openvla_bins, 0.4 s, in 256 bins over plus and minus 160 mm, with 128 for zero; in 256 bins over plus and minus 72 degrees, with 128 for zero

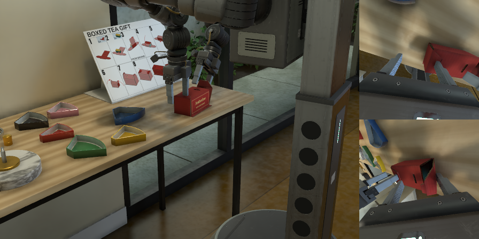R 79 -130 1740, -32 93 -17, 44 31 84, 84. L -5 -82 1620, 3 92 39, 55 -34 76, 84. Base. Camera 624, -2 -92 -38

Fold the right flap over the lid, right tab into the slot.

135 118 135 133 129 125 194 128 128 128 128 128 128 196 128 128 128
